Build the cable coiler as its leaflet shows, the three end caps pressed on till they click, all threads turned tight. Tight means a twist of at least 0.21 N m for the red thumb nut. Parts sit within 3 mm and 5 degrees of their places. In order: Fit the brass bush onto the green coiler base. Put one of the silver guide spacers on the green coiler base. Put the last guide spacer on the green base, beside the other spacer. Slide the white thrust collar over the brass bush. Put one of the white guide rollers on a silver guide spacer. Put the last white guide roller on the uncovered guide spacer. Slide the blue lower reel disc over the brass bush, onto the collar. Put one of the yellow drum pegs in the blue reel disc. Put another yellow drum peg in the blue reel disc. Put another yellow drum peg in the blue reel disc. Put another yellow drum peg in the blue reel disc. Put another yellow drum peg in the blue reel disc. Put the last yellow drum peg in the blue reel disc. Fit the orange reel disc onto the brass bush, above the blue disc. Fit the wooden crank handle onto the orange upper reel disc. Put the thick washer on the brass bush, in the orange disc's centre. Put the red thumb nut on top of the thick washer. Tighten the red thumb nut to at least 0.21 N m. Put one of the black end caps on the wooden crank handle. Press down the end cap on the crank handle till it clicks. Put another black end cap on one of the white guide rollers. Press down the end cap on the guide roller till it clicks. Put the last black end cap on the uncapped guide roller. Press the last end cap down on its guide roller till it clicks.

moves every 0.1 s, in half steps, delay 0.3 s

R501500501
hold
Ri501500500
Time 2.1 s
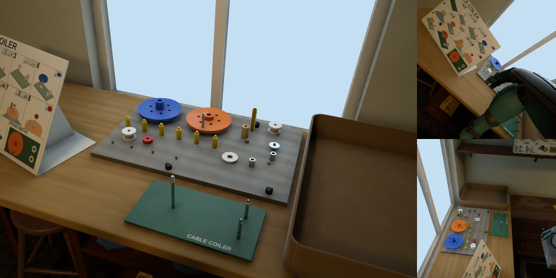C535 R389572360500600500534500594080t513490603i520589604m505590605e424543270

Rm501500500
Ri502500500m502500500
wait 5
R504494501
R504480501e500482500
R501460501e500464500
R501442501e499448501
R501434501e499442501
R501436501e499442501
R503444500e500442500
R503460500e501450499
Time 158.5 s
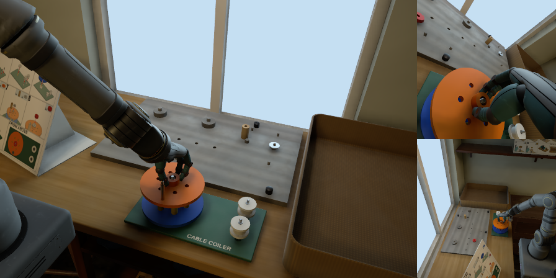C535 R487628397500600501572500569022t513522604i520557605m505556605e419525358

R501512501
R501518501
R500520500
R500518500
R499516501t503516496
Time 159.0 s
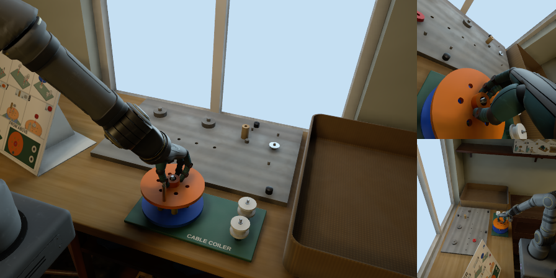C535 R487629397500600501572500569021t511522604i520556605m506556605e420525358

hold
R501512501500500500500
hold
R501512501
hold
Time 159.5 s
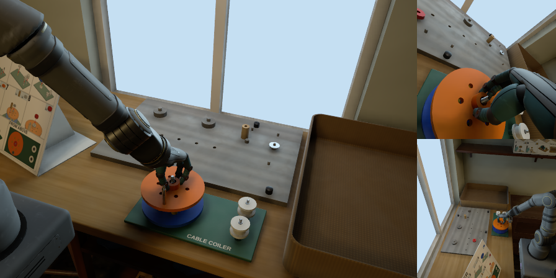C535 R487631397500600501572499569021t511522604i520556605m506556605e422525357

hold
R501504501
R501498501500502500500
R501496501500510500500
R499496501500518500500
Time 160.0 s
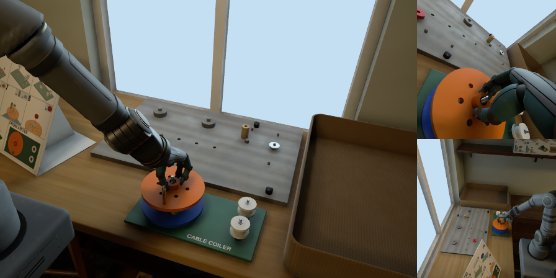C535 R487631397500600501572499569021t511522604i520556605m506556605e422526357

R499498501
R499498501500512500500
hold
R501498501500502500500
hold
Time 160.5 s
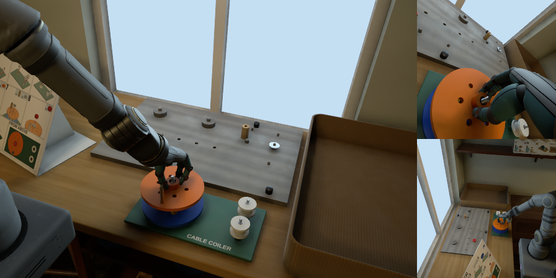C535 R486631397500600501577500564021t512522604i520557605m506556605e421525358

hold
hold
R501500501
R503502500
R503502500500498500500
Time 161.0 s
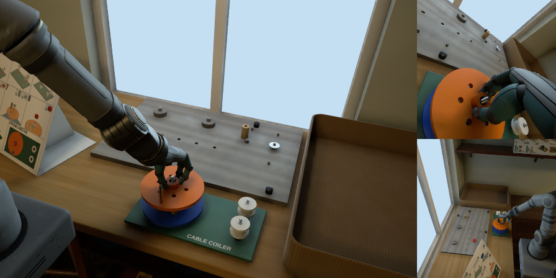C535 R486631397500600501578500562021t512522604i520557605m506556605e420525358

R503504500t501516495
R501504501
R501506501
R501508501
R501508501
hold
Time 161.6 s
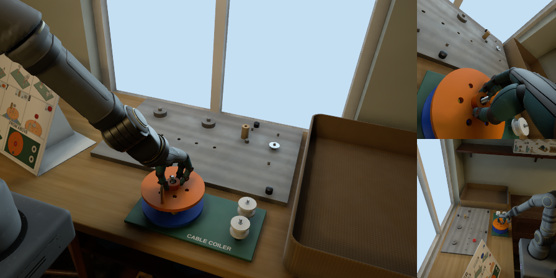C535 R487631397500600501578500563021t512522604i520557605m506556605e421525358

hold
hold
hold
R500500500500504500500
hold
